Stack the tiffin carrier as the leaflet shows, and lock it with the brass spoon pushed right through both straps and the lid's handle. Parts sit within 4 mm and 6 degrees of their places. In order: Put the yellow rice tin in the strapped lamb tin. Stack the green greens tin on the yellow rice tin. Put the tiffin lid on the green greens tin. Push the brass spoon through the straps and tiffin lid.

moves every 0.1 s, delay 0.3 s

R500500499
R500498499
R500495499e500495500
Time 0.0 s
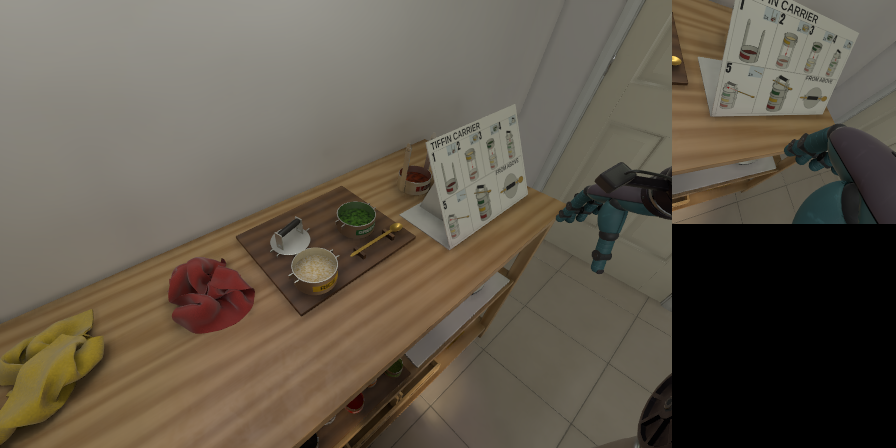C541 R602589343500600500511500599096t515488623i521606624m504606625r487607622l472604602e541530252

R500489500e500490500
R500484500e500483500
R500479499e500478500
R500473499e500475500
R500468499e500474500
R500468499e500474500
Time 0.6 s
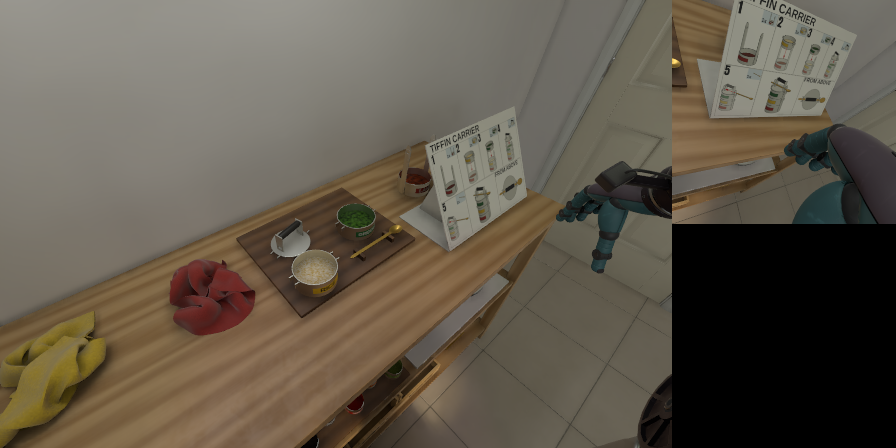C541 R602588343500600500511500599096t515488623i521606624m504606625r487607622l472604602e541530252

R500471499e500474500
R500473499e500474500
R500473500e500474500
R500474500e500474500
R501474499e500474500
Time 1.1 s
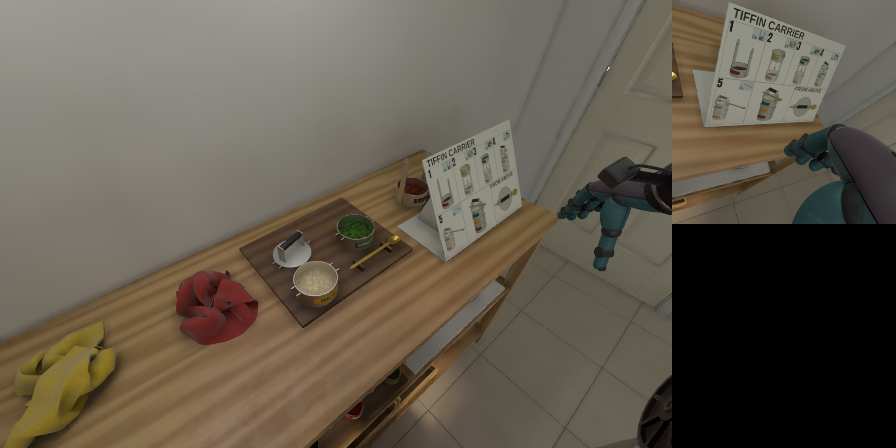C541 R602587342500600500511500599096t515488623i521606624m504606625r487607622l472604602e541530252

R501475499e500474500
R500474499e500474500
R500474499e500474500
R500473499e500474500
R500474499e500474500
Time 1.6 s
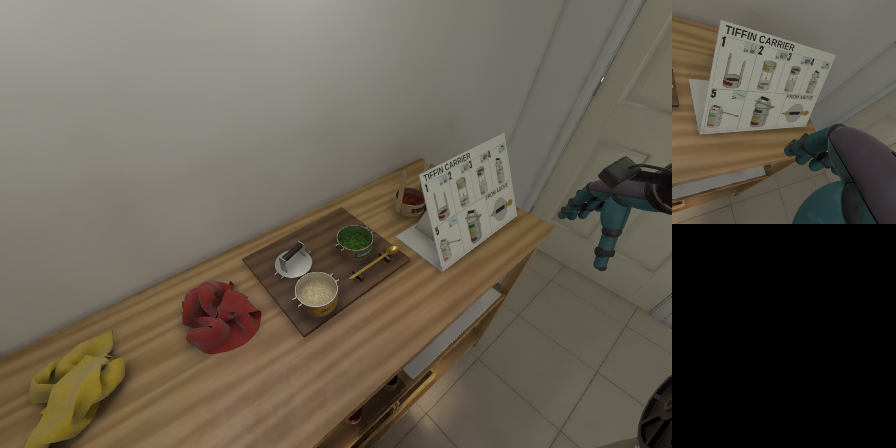C541 R602587342500600500511500599096t515488623i521606624m504606625r487607622l472604602e541530252

R500473500e500474500
R500475500e500474500
R500474499e500474500
R500475499e500474500
R500473499e500474500
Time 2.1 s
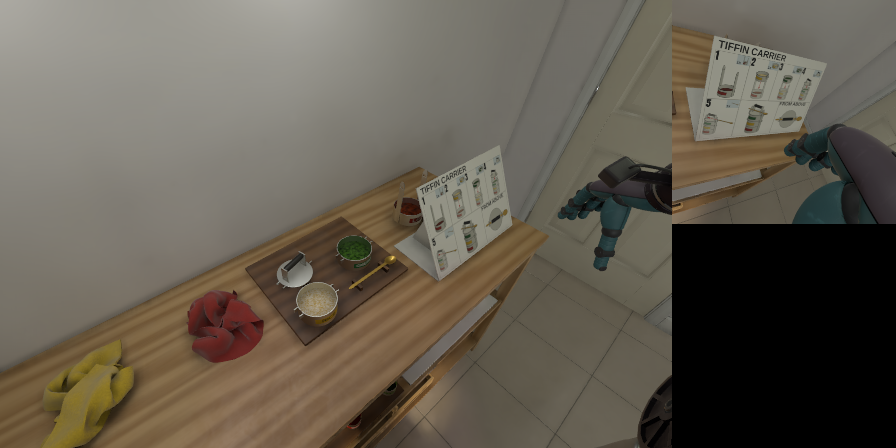C541 R602587342500600500511500599096t515488623i521606624m504606625r487607622l472604602e541530252

R500474499e500474500
R501473499e500474500
R501474499e500474500
R500474499e500474500
R500475499e500474500
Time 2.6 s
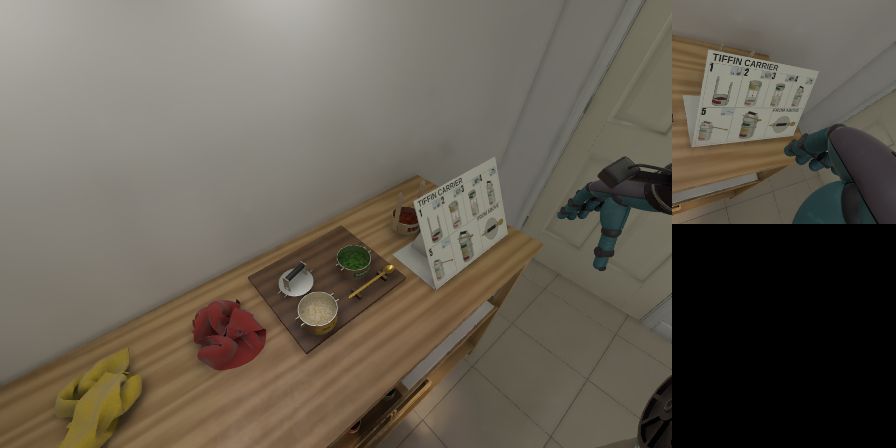C541 R602587343500600500511500599096t515488623i521606624m504606625r487607622l472604602e541530252

R500478499e500474500
R500482499e500476500
R500489500e500483500
hold
hold
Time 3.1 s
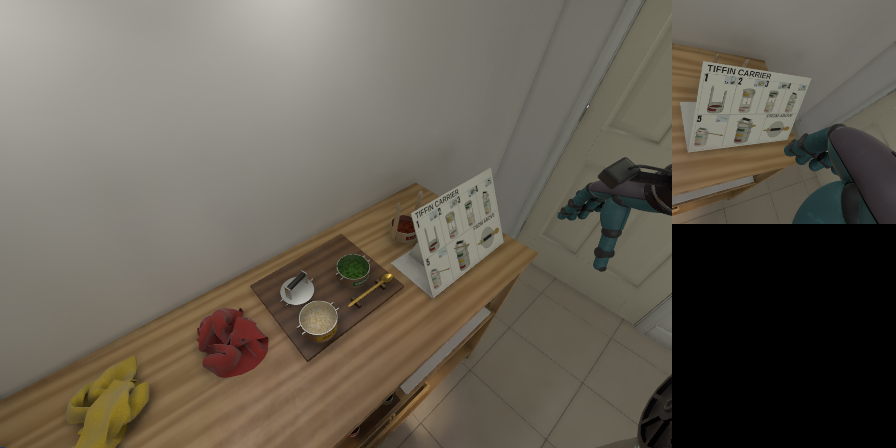C541 R602587342500600500511500599096t515488623i521606624m504606625r487607622l472604602e541530252

hold
R500498499
B501498502
B503492507
B506484514
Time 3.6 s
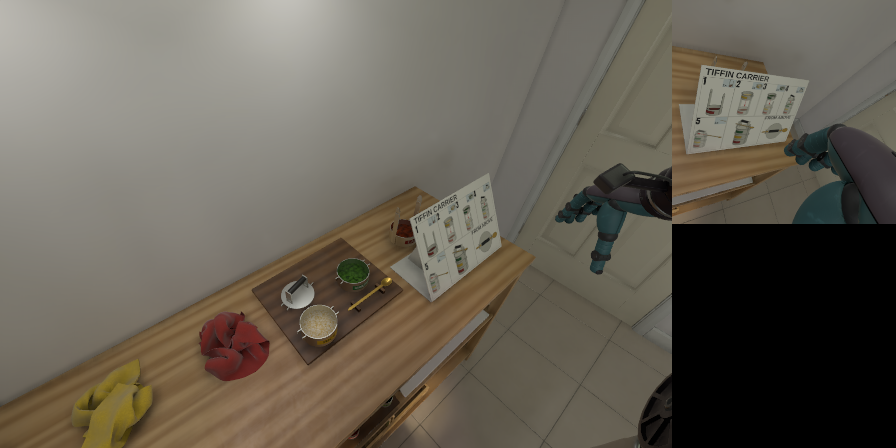C541 R602589343500600500511500599096t515488623i521606624m504606625r487607622l472604602e541530252

B509476521
B513469527
B516462534
B518456539
B520450544
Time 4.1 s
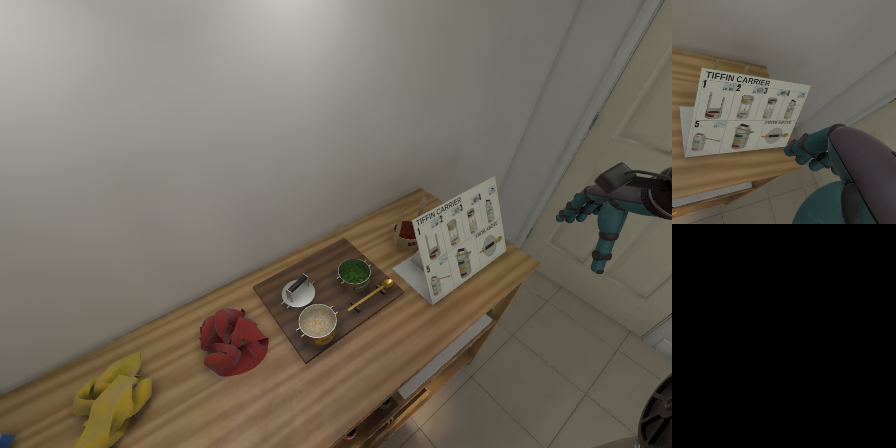C541 R602589343500600500511500599096t515488623i521606624m504606625r487607622l472604602e540530252

B523445549
B526441553
B527438556
B528435559
B529433561
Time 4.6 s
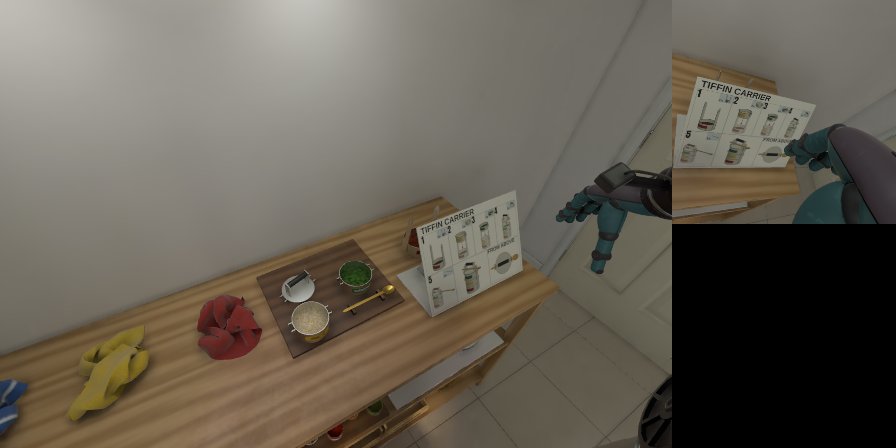C541 R602588343500600500511500599096t515488623i521606624m504606625r487607622l472604602e538530252

B530432562
R501500500 B530432561
B530433561
B529434560
B528436558
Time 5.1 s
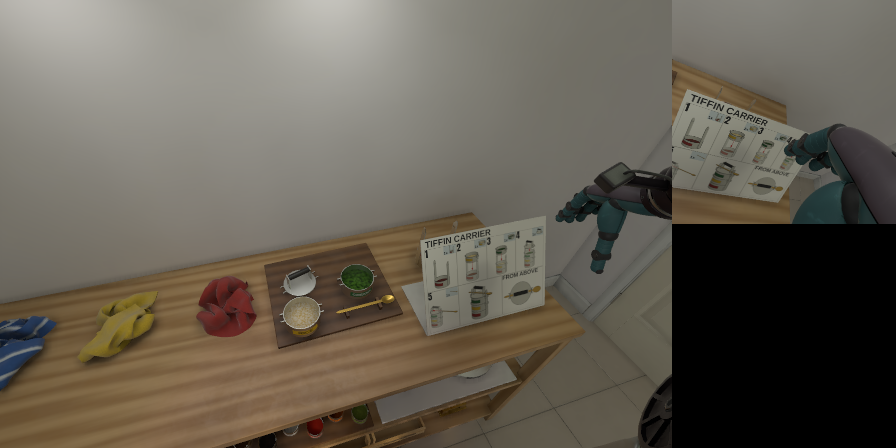C541 R602589343500600500511500599096t515488623i521606624m504606625r487607622l472604602e537530252

B526439554
B524443551
B522448547
B519454542
B517460536
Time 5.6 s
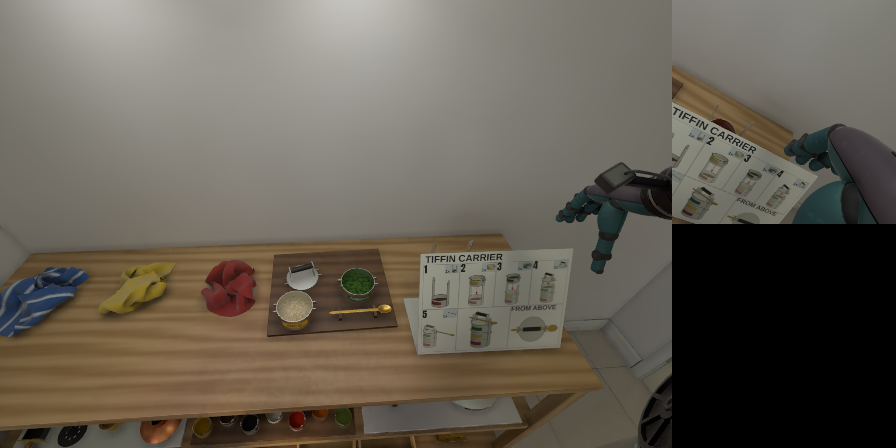C541 R602589343500600500511500599096t515488623i521606624m504606625r487607622l472604602e538531252

B514466531
B511472525
B507480518
B504488510
hold
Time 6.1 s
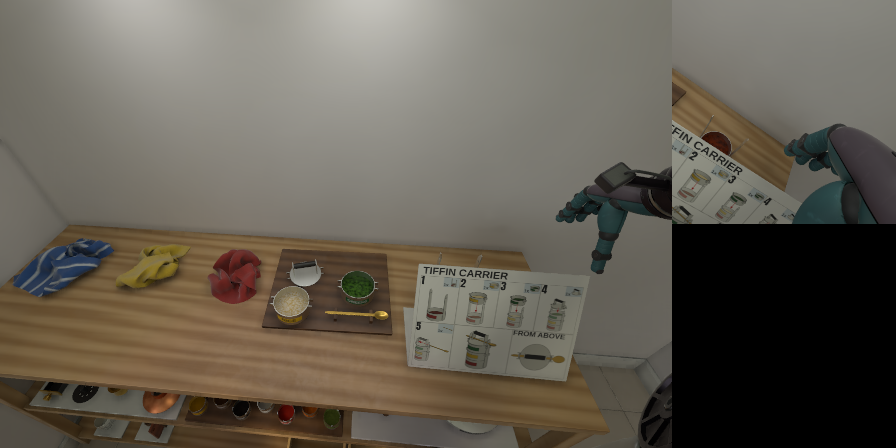C541 R602589343500600500511500599096t515488623i521606624m504606625r487607622l472604602e539531252

hold
hold
hold
hold
hold
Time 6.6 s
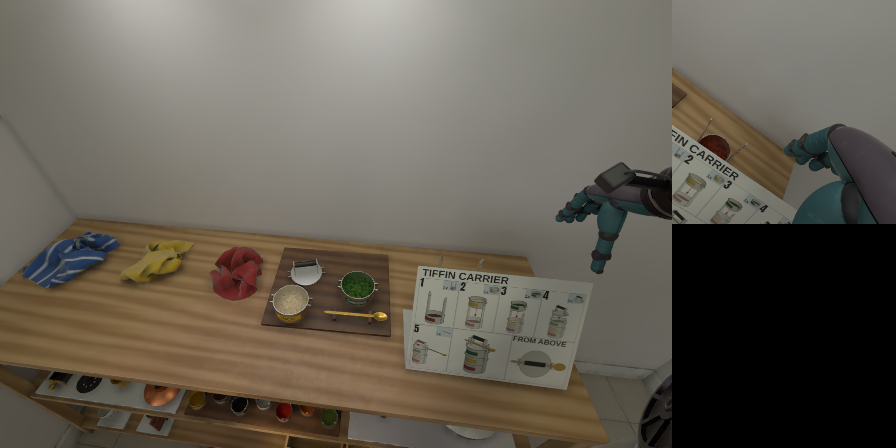C541 R602589343500600500511500599096t515488623i521606624m504606625r487607622l472604602e541530252

Rt500496499i500505498m500502499r500501500
Rt500488494i500513493m500509495r500506497l500502498
Rt499482489i500518488m500513491r500514492l499509494
Rt500481486i500518487m500520485r500516489l499513490
Rt501486488i500513487r500517487l497519483
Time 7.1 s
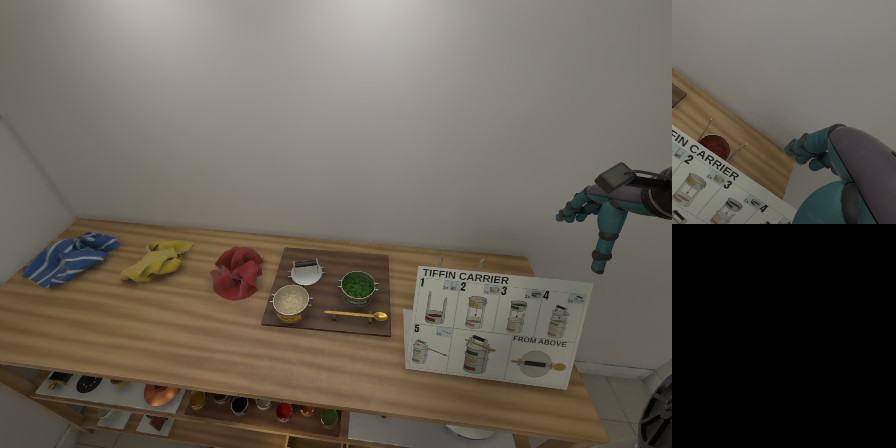C541 R602589343500600500511500599096t515486622i521608623m504607625r487607622l472604602e541530252

Rt502492493i500508492m500511492l498514486
Rt500497497r500507493
Rr500503497l500503496
R497501500t499505504i500493506m500495504r500495504l502495505
R487508504t500510508i500490508r500493506l502495505
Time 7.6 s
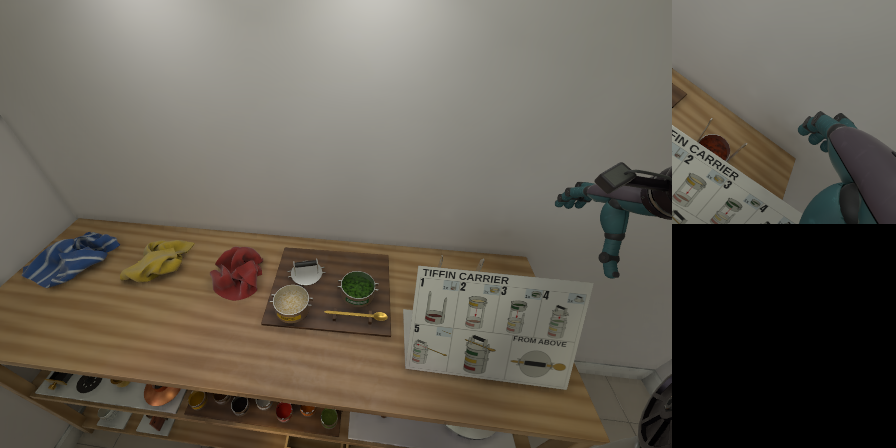C541 R602589343500600500511500599096t516464607i521629607m504629609r487629607l469623586e541530252

R475516509t500508506i500495504m500495504r500495504l502495506
R461525517500501500500t500502502i500496503m500495504r500496504l500498502
R453531524499502500500t500500501i500498502m500495504r500497503
R450534532499502500500
R452534537499503500500t500502501
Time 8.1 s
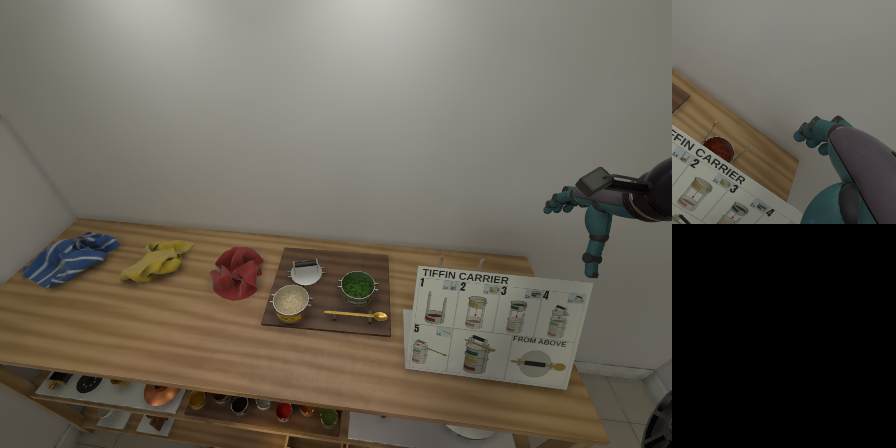C541 R597592345500600500511500599096t515472613i521622613m504625613r487624610l472618592e540531251

R454534542499503501500t500500499i500498501
R456534544499503501500t500506503i500496502m500498501
R457533546499503501500t500501501i500500499m500501500
R458533546500504500500i500501499m500501500
R458533546499504500500
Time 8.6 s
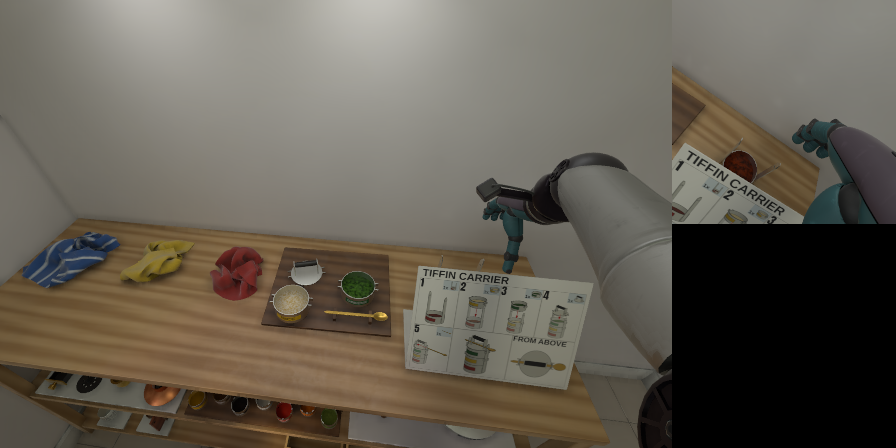C541 R577607359499600498516503599096t515472614i521619616m504620617r487621613l471617592e542530253

R458533545499504500500i500501500
R457533544499504501500
R455533541499504501500
R452534537499505501500
R449534532499505501500
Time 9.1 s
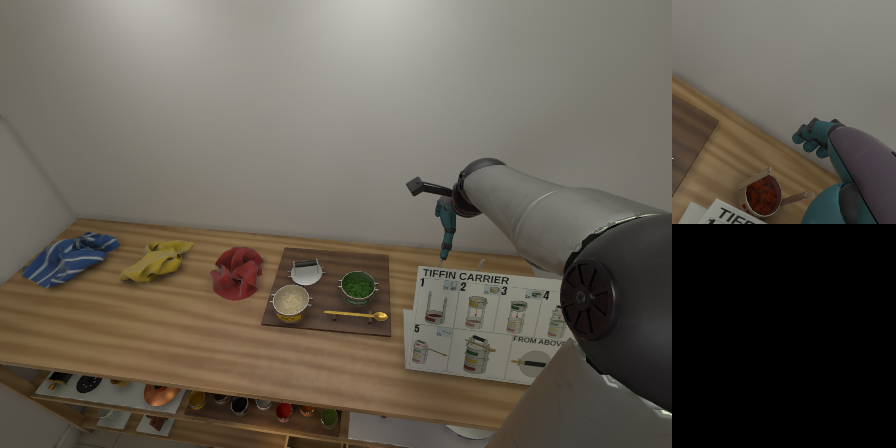C541 R559621379499600495521505598096t515474615i521620615m504621617r487621613l471617592e545532272

R447535526499505500500
R444536520499505500500
R442536513499505500500
R441535508499505501500
R440534501499504501500
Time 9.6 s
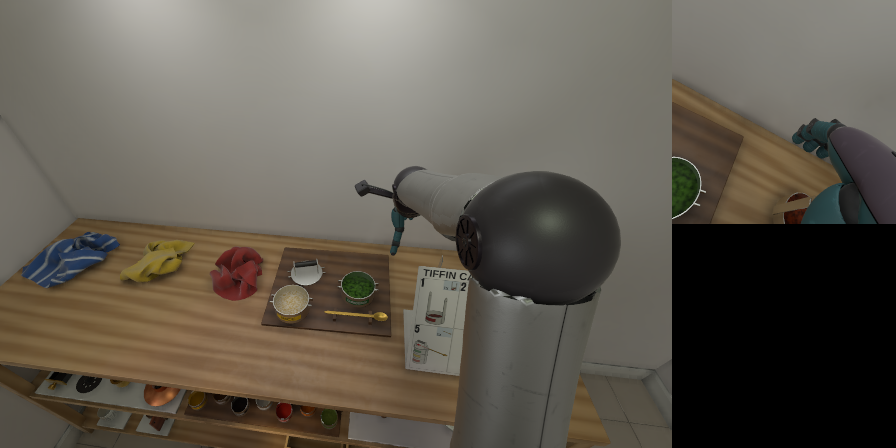C541 R537636394497600493528508596096t515473615i521620615m504621617r487621613l471617592e537539291

R440534496499504501500
R439533492499504501500
R439533490498504501500
R440533489498504500500
R441534489499504500500
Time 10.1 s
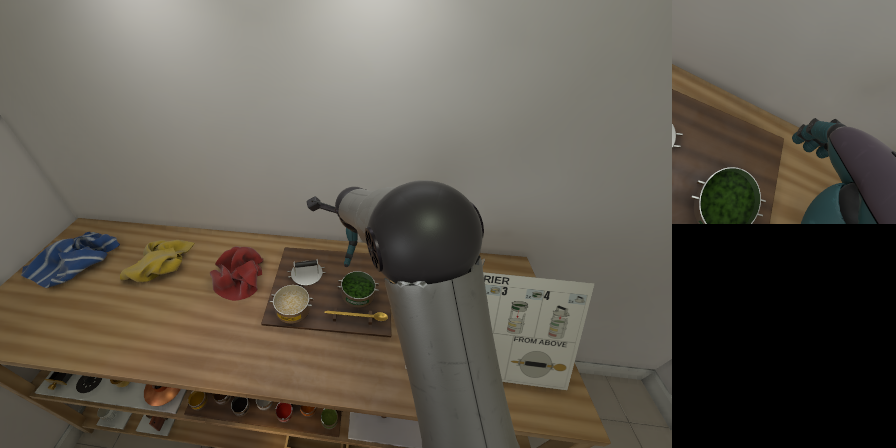C541 R511651396496600491534510593096t515473615i521620615m504621617r487621613l471617592e521547301

R442536489499504500500
R443539489499503501500
R445542492499503501500
R449546495499503501500
R455551499
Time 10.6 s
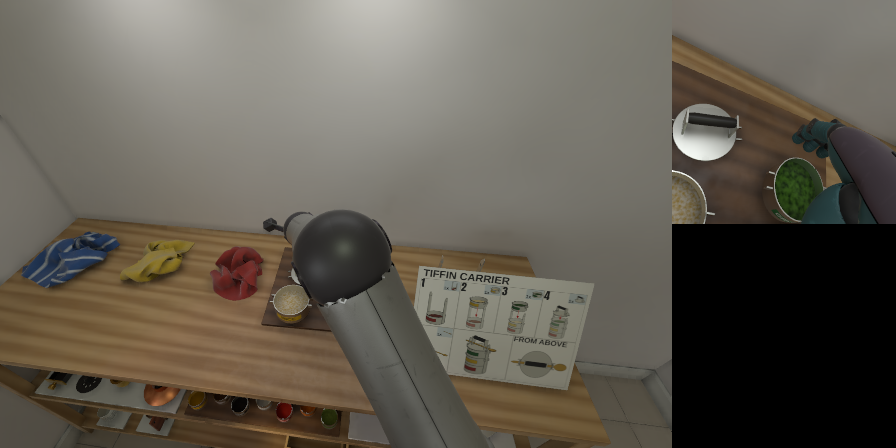C541 R485666392495599489540512591096t515473615i521620615m504621617r487621613l471617592e503558303

R464553501499502501500
R476548502
R487538501
R496522500
hold
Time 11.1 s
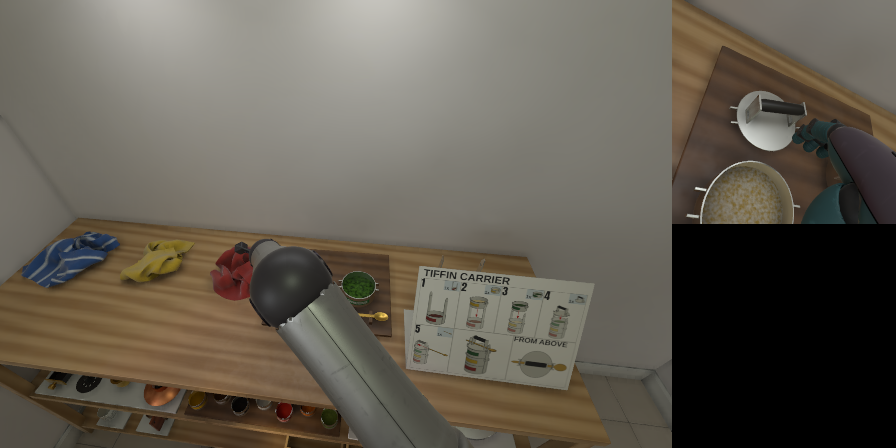C541 R465688391494599487543514589096t515473615i521620615m504621617r487621613l471617592e488575307

hold
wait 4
R502498498
hold
hold
hold
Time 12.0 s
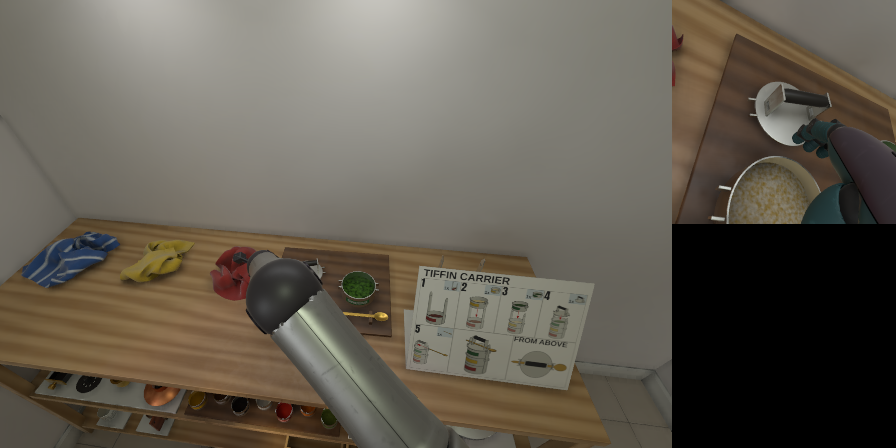C541 R463695392494599487543514589096t515473615i521620615m504621617r487621613l471617592e485584310

R501500499
R500505499500503500500
R500512499499505500500
R500518499498506500500
R500520499498505501500
R501519499
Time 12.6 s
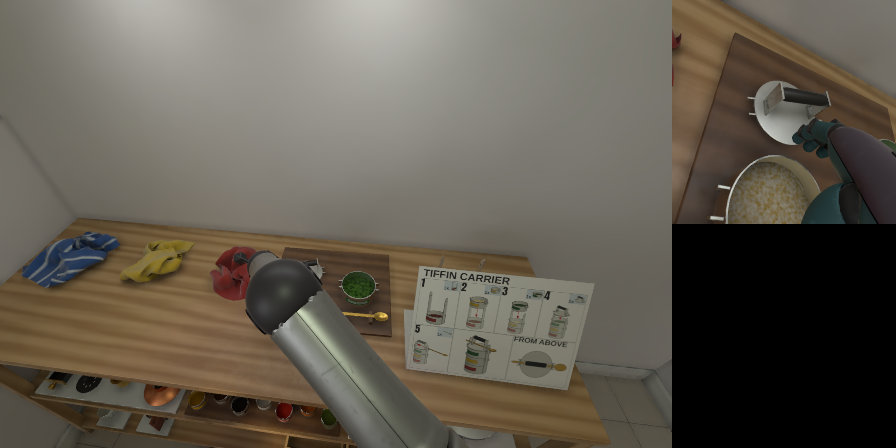C541 R463696392493599487545514588096t515473615i521620615m504621617r487621613l471617592e485584310

R501517499
R501511499
hold
hold
hold
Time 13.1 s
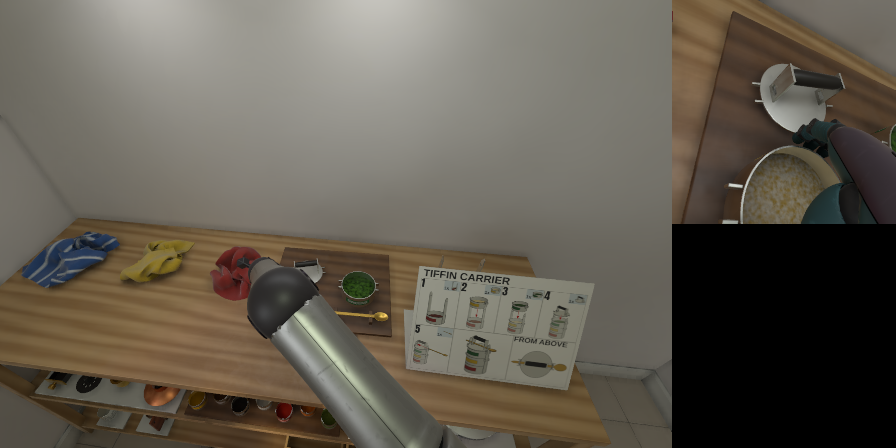C541 R463705392492599485549517585096t515473615i521620615m504621617r487621613l471617592e483590312

Rt485502500i502496503m500495505r499495505
Rt486512505
Rt488518507i501498502m500495505r500493505
Rt495520506i500501500m500492504r501490505
Rt500529506i500502499m500494503
Rt502539504i500503499m500492503r500493503
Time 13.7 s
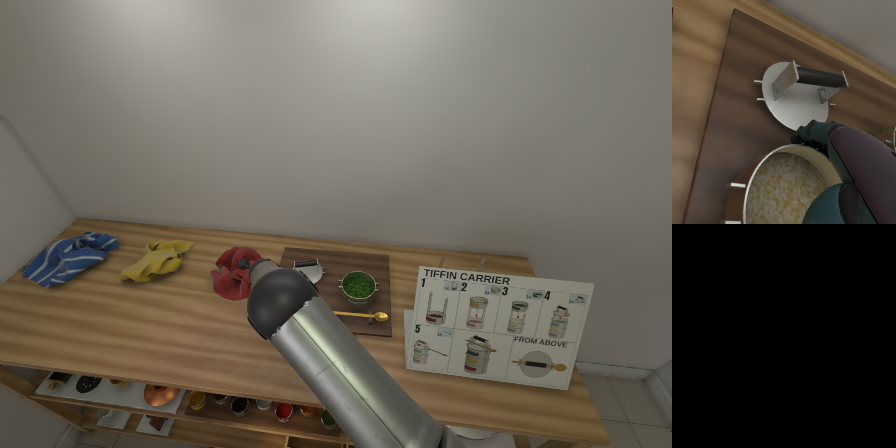C541 R463705392492599486549516586096t504476616i523617618m504618620r487618616l471617592e483592312

Rt498539502m500490504r501489504
R501500499t495536501m500488504r501485505
Rt494533501i501500501m501486504r502483506
Rt496532502i501498502
Rt498532502i501498501
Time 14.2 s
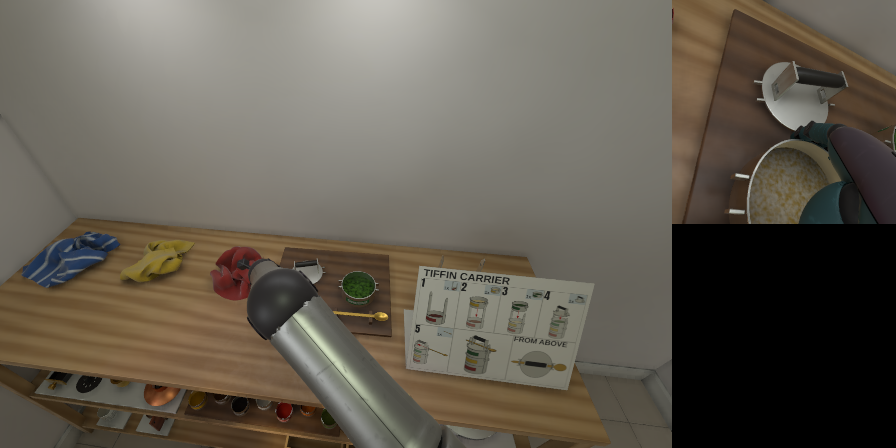C541 R463705392492599486549516586096t502495622i523621616m504617623r486616618l471617592e483592312

hold
Ri499502498
R501499498i498506496
R501489498i496506496
R502476498i496506495
R504456500i498501499
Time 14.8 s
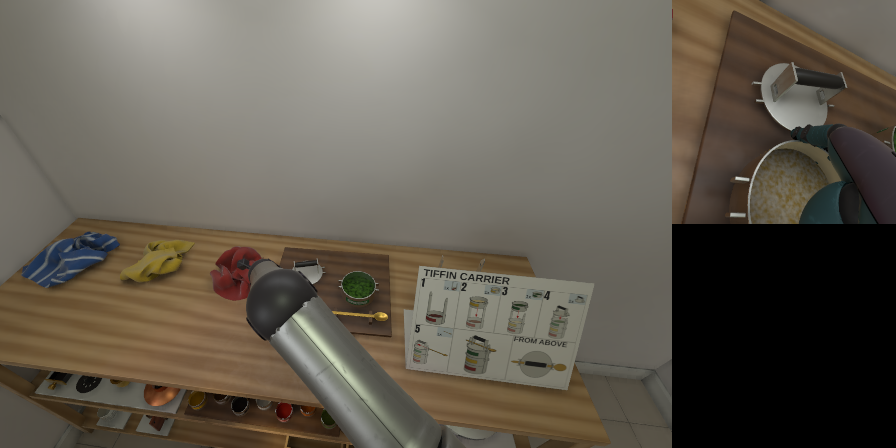C541 R463705392492599486549516586096t499494621i524624615m504616624r487615619l471617592e483592312

R508442500t497533502i501498502
R513434501
R519434501
R525436502
R531440502
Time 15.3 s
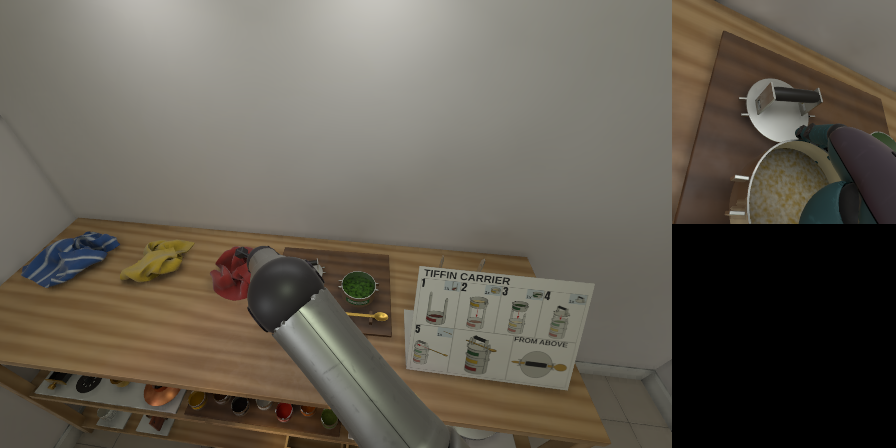C541 R465688392492599486549516586096t500494622i522626614m504617624r487616619l471617592e487579309

R538444503
R545449504500501499500
R551454505
R555460505
R559466505500500500500
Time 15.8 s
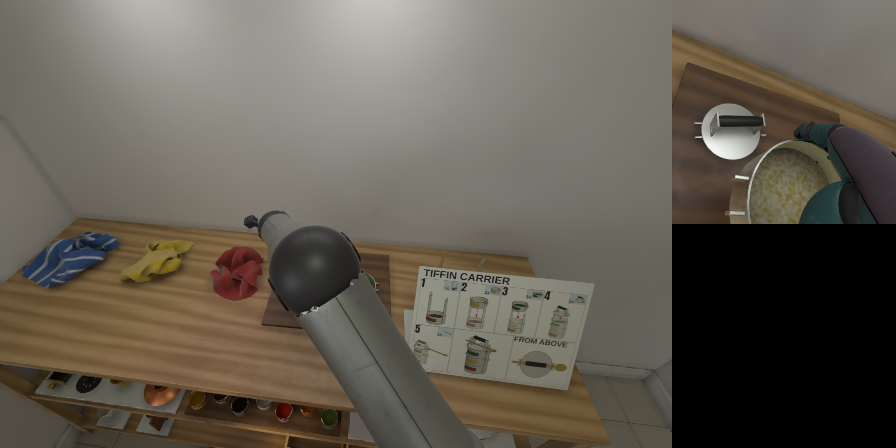C541 R476665393492599486549517586096t500494622i522626614m504617624r487616619l471617592e496565305

R561472505
R563476506
R564478506
R565479506500501500500
R566480506
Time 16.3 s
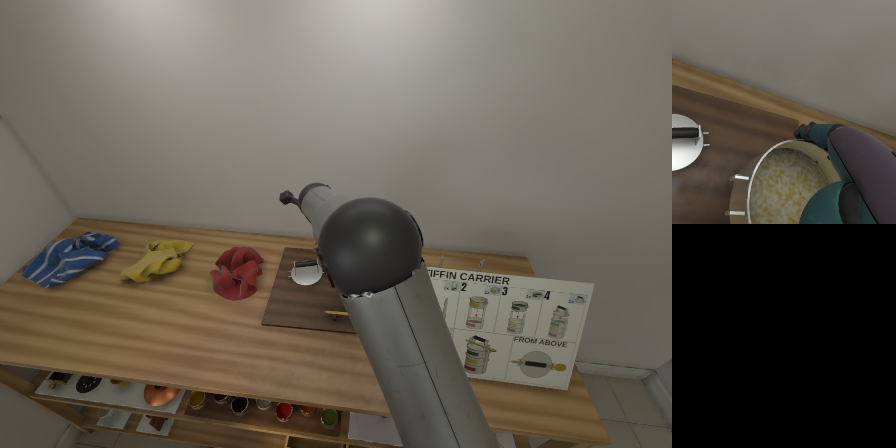C541 R500650396492599486550516585096t500494622i522626614m504617624r487616619l471617592e509553302

R566481506
R566481506
R565481506
R565480506
R565481506501501499500
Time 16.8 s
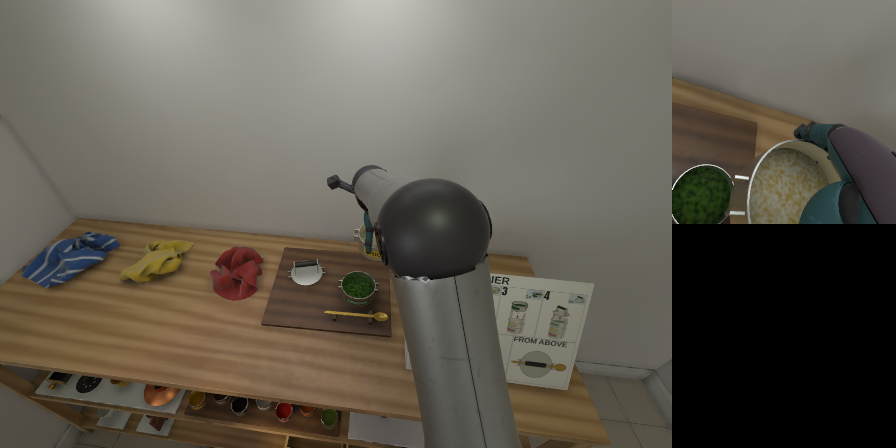C541 R528642399491599486550517585096t500494622i522626614m504617624r487616619l471617592e523547302

R566482506
R566485506
R567490506
R567499506
R565508506
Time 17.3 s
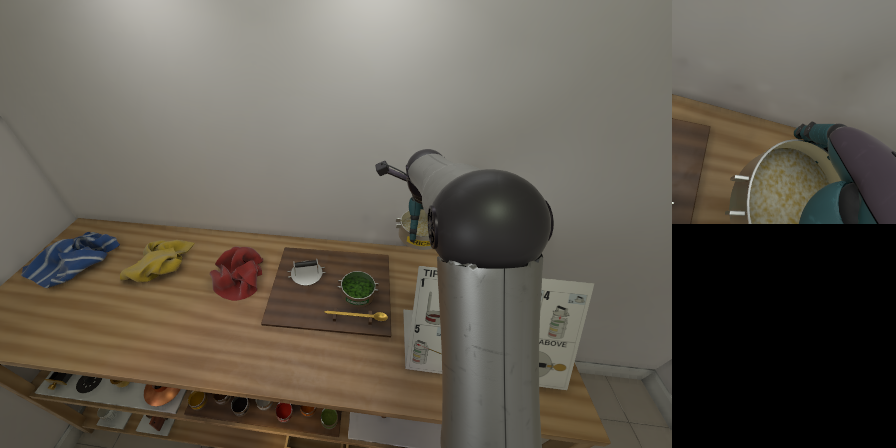C541 R555635402492599486551516585096t500494622i522626614m504617624r487616619l471617592e535546303

R560522505
R552535504
R539548503
R526553502501501500500
R514548500
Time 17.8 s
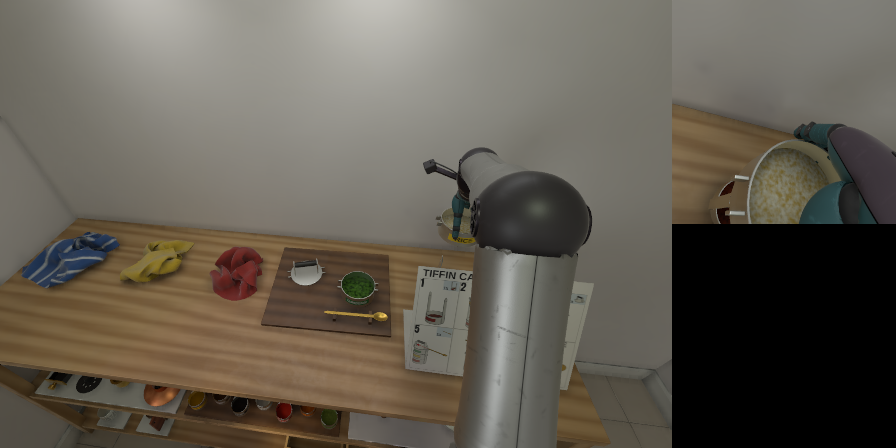C541 R584640406492599486551516585096t500494622i522626614m504617624r487616619l471617592e550551310

R506538499
R503521498
hold
R500501499
hold
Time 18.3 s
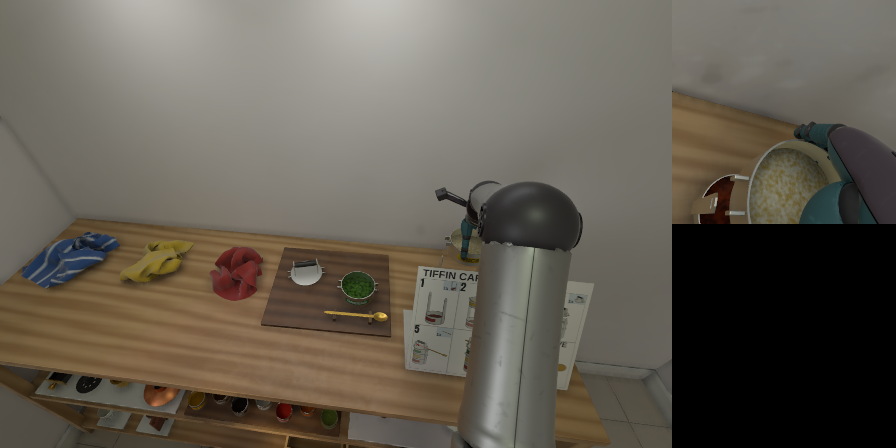C541 R591658406491599487552516584096t500494622i522626614m504617624r487616619l471617592e555558316

hold
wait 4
R499506498500499501500
R498513497
R498523497
R499528498500499500500
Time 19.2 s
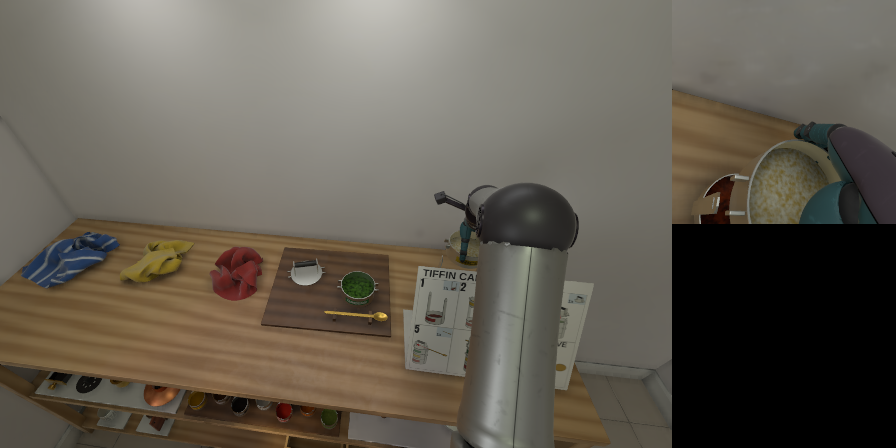C541 R591660406492599487552516584096t500494622i522626614m504617624r487616619l471617592e555559317

R499533499
R500538499
R500544499
R500549499
R500550498
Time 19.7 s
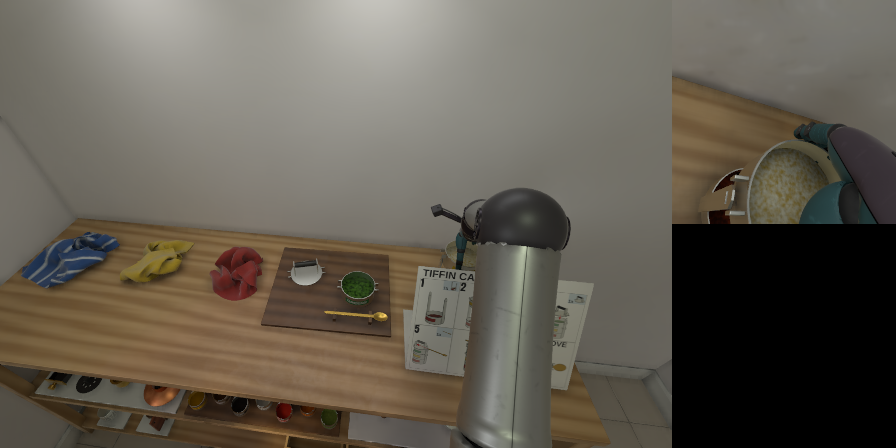C541 R591673406491599486550516585096t500494622i522626614m504617624r487616619l471617592e557565322

R500546498
R500536498
R500524499
hold
R500503499
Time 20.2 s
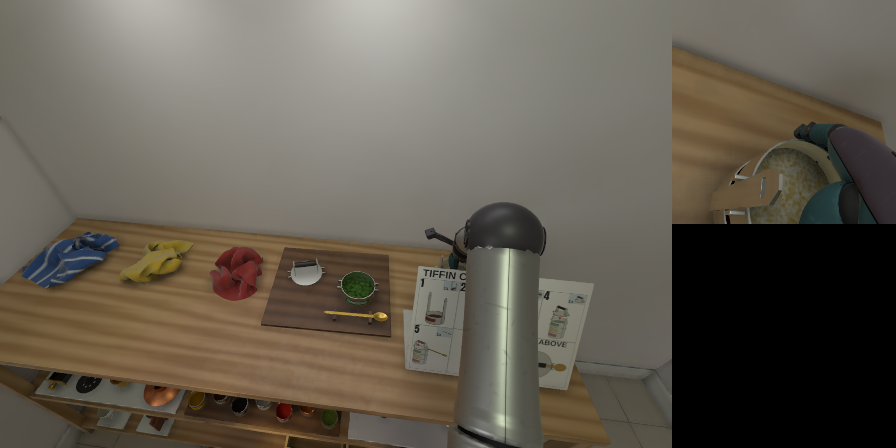C541 R591692406491599486550516585096t500495622i522626614m504617624r487616619l471617592e559574328

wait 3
R500500499t497525503i501499501m501490503r501487505
Rt499508501m500497501r500496502
Rt500499500i500501499m500501499r500501499l500501499
Rt500497499i499504497m500503498r500503498l499503497
Rt500495498i499506495m500505496r500504497l499505495
Rt505482489i499509490m500513487r501510491l498507493
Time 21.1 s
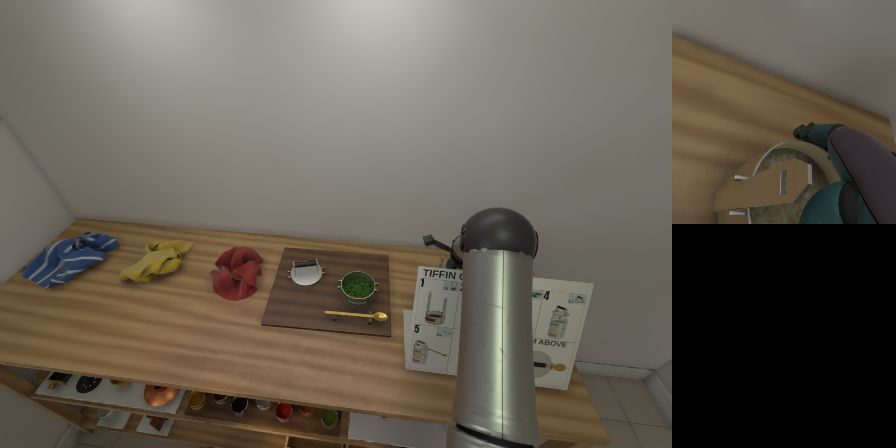C541 R591696406491599487550516585096t500493622i523625614m504617624r486616618l471617592e559578330

Rt509478488i499504493m500510490r501508492
Rt509485494i500501498m500504494r501505494l500500499
Rt509493497i500494503m500498499l501498502
Rt506498500i500494504
Rt504498499m500498500l500501499
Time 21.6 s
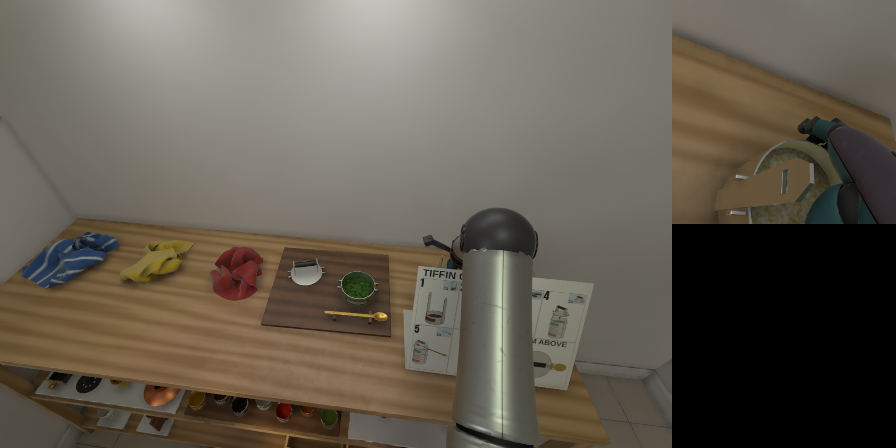C541 R591697406491599486550516585096t505477615i521632608m504628613r487625611l470623586e559578330

Rt502499499i500498501
R500497499
R500487499
R500473499
R500455499
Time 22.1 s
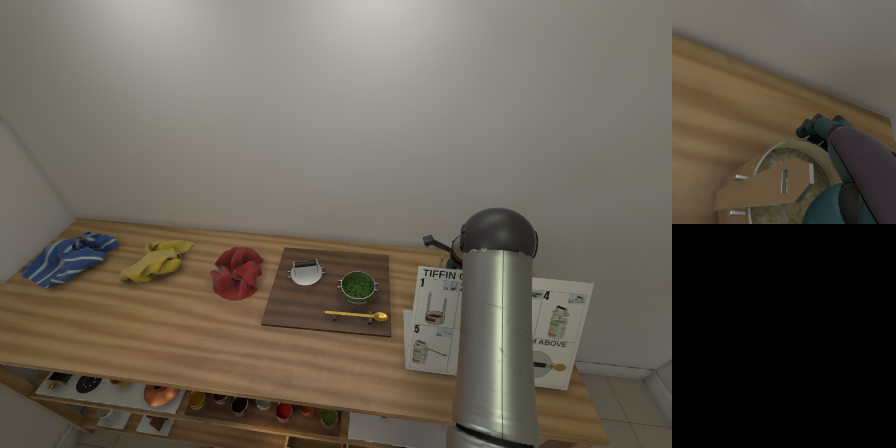C541 R591697406491599486550516585096t515469611i521625611m504626612r487626609l471621588e559578330

R498444498
R489439498
R477442498501499500500
R461454499502498499500
R449468498502498499500
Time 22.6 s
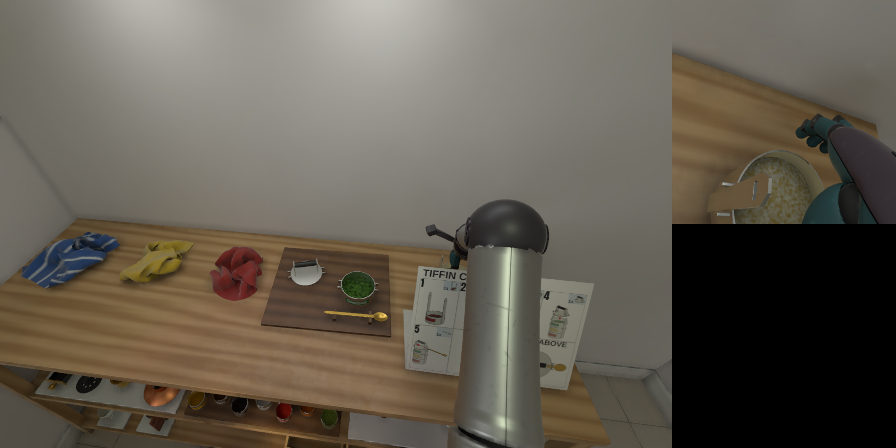C541 R590681406491599487550516585096t515469611i521625611m504626612r487626608l470621588e557567324

R440484498503498498500
R436495498503498498500
R435505498503497498500
R435511498503497498500
R437516498503497498500
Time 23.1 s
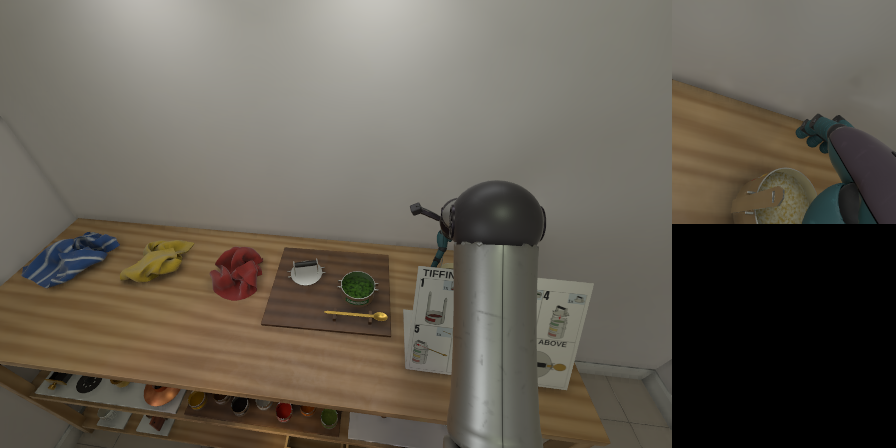C541 R574666406493599489549513586096t515469611i521625611m504626612r487626608l470621588e545558318

R437519497504497498500
R438521497504497498500
R439524497504497498500
R442528498503498498500
R446533498503498498500
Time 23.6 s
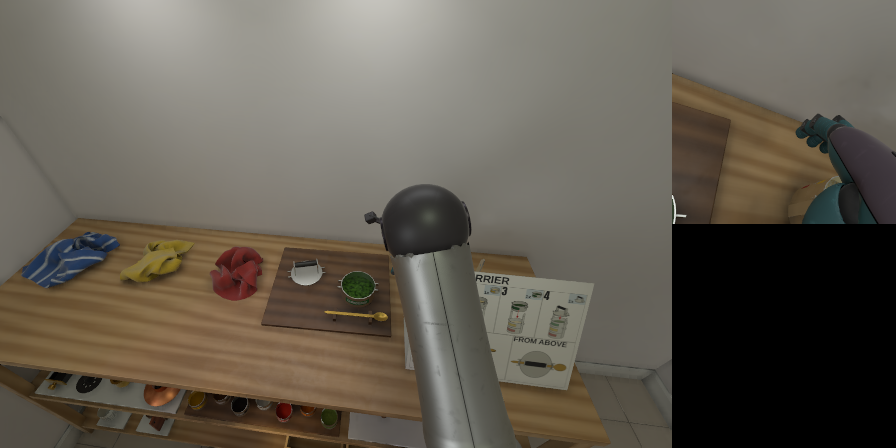C541 R547671406496600494545507589096t515469611i521625611m504626612r487626608l470621588e524560317

R452540498
R461545498502499499500
R474542498
R486534499
R495520498
